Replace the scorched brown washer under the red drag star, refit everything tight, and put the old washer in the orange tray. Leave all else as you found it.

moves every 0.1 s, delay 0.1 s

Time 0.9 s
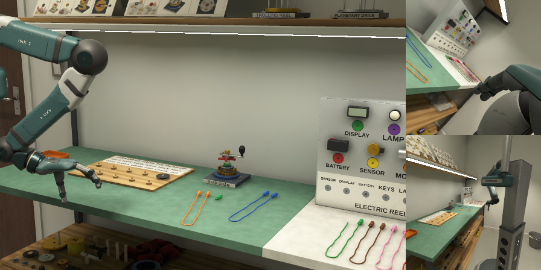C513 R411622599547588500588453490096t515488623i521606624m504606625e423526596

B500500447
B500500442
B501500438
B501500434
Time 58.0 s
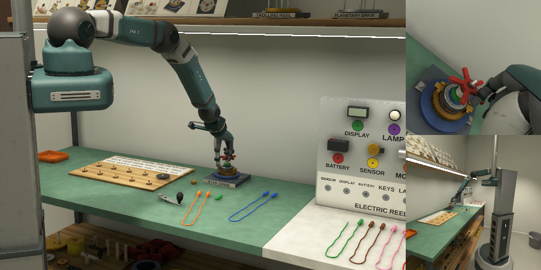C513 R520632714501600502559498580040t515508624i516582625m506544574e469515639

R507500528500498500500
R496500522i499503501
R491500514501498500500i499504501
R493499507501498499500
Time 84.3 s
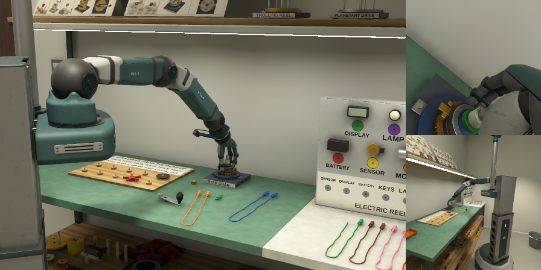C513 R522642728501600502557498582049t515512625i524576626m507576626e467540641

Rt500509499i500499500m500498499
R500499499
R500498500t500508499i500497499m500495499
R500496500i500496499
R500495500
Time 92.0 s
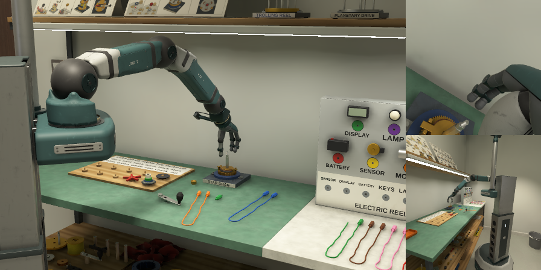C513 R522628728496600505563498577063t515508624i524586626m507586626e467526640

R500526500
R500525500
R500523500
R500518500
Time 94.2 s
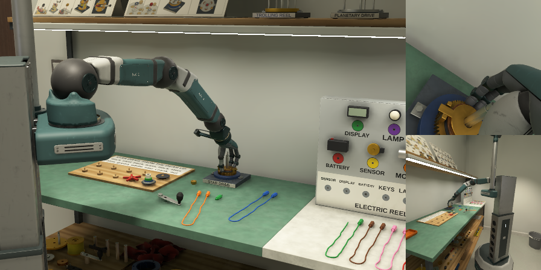C513 R522643728496600505563499577050t515514624i524577625m507580626e467541640

R500493500i500496500m500497500
R500493500
R500495500498496497500
R499498500496491495500
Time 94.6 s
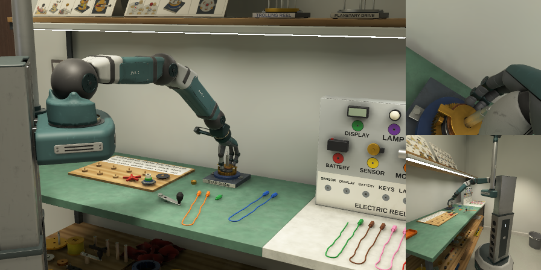C513 R522641728496600505563498577048t515514624i524577626m507577625e467538641

R499499501496489494500
R499500501496490494500
R499503500498494496500
R500505500
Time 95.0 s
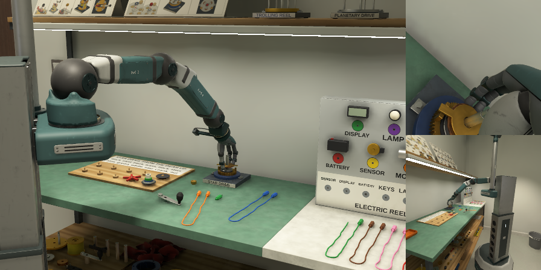C513 R522640728505600499551498586048t515514624i524577626m507577625e467539641

R500506500
R500505500t501505500m500498500
Rt500502500i500499500m500499500
R500501499t500499500i500501500m500501500
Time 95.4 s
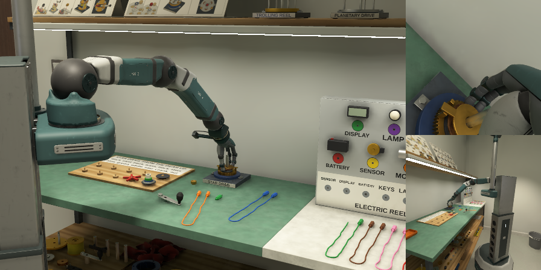C513 R522643728506600499550498587048t515514624i524577626m507577625e467541641

Rt500497500i500504500m500503500
Rt500495500i500505500m500505500
R500500500t500494500i500508500m500506500
Rt500497500i500505500
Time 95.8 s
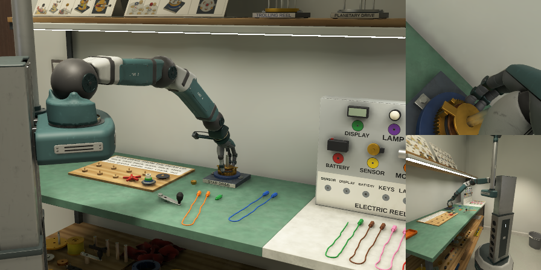C513 R522643728506600499550498587054t515511624i524580626m507580626e467541641

hold
R500499500t500501500
R500496500
R500494500
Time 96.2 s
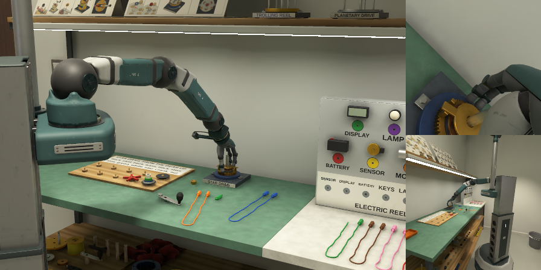C513 R522643728506600499550498587061t515508624i524585626m507585625e467541641

hold
R500498500
hold
hold
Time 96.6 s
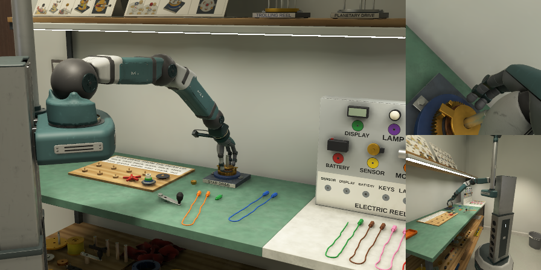C513 R522641728506600499550498587061t515509624i524585626m507585625e467539641

hold
R500501499t500506500i499496500m499495500
hold
Ri500496500m500495500
Rt500504500i500496500m500495500
Rt500504500i500495500m500495500
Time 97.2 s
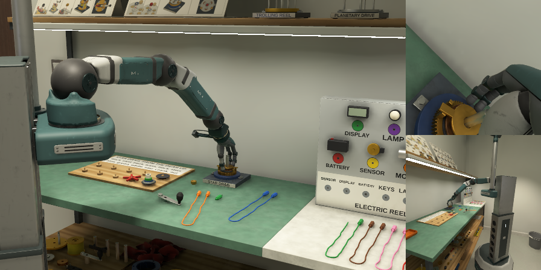C513 R522642728506600499550498587052t515514624i524581626m506580626e467539641

Ri500494500m500495500
Rt500499500i500494500m500495500
Ri500494500m500499500
Rt500503499i500499499m500499499
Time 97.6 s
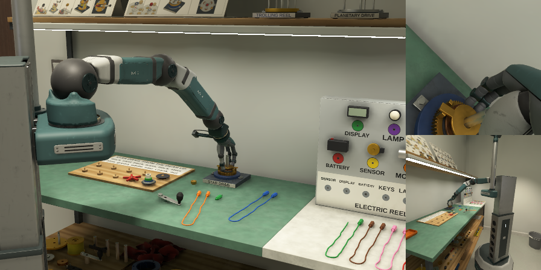C513 R522641728506600499550498587044t515516624i524575626m506575626e467539641

Rt501509499i500499499m500498499
R500499500m500497499
R501494500i500497500
R500489500t500506500m500496499
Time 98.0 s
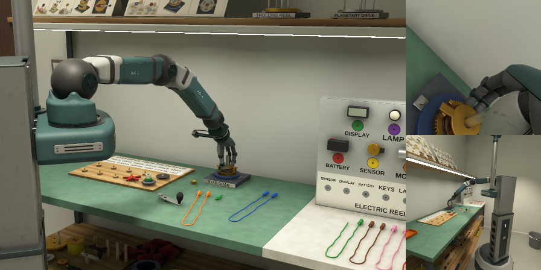C513 R522641728506600499550498587042t515517624i524574625m506575625e467539641

R500485500
R500484500
R500485500
R501484500
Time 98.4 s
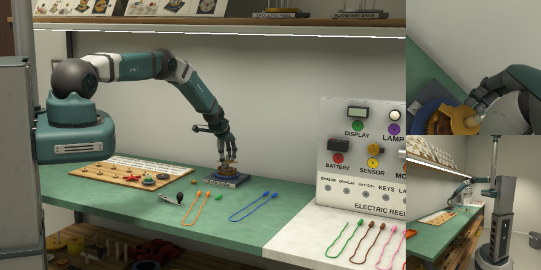C513 R522636728506600499550498587042t516517625i524574626m506574625e467534641

R500485499
R500484500
R500485500
R498485500
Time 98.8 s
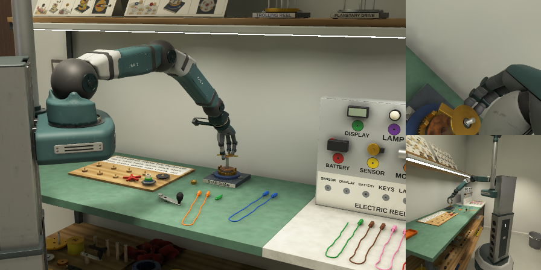C513 R522629728506600499550498587042t516517625i524574626m506574625e466528640

R490485501500499501500
R479487503500498501500
R464493505500497502500
R450500506501496502500
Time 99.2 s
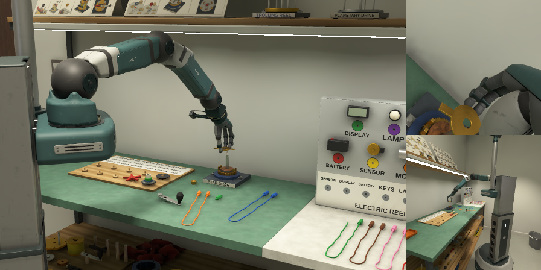C513 R518623728505600499549498587042t516517625i524574626m506574625e464521640

R444507507501495502500
R442513508501495503500
R442516508501495503500
R441516508501494502500
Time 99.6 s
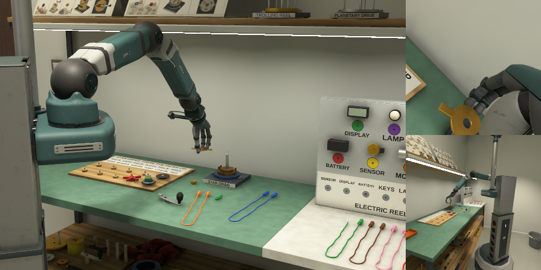C513 R494626731502600501543498590042t515517625i524574626m506574625e455515644

R441516508501493502500
R441516508500493502500
R441517508500493503500
R442516508501494503500
